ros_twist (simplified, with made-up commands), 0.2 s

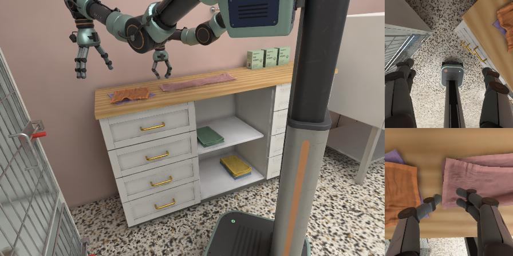R 653 -397 962, 5 -5 -100, -71 -71 0, 28, tips 0 -23 145, 12 22 147, -12 22 147. L 639 92 1100, 0 0 -100, 0 -100 0, 126, tips 0 75 145, 12 -74 147, -12 -74 147. Camera -54 730 1249, 39 -81 -44, -91 -40 -7

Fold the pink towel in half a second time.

right_twist: {linear: {x: 0.000, y: -0.010, z: -0.029}, angular: {x: -0.19, y: 0.01, z: -0.09}}
right_gripper: {position: 0.028}
right_thumb: {thumb_x: 0.000, thumb_y: 0.000, thumb_z: 0.000}
right_index: {index_x: 0.000, index_y: 0.000, index_z: 0.000}
right_middle: {middle_x: 0.000, middle_y: 0.000, middle_z: 0.000}
left_twist: {linear: {x: 0.000, y: 0.000, z: 0.000}, angular: {x: 0.00, y: 0.00, z: 0.00}}
left_gripper: {position: 0.126}
left_thumb: {thumb_x: 0.000, thumb_y: 0.000, thumb_z: 0.000}
left_index: {index_x: 0.000, index_y: 0.000, index_z: 0.000}
left_middle: {middle_x: 0.000, middle_y: 0.000, middle_z: 0.000}
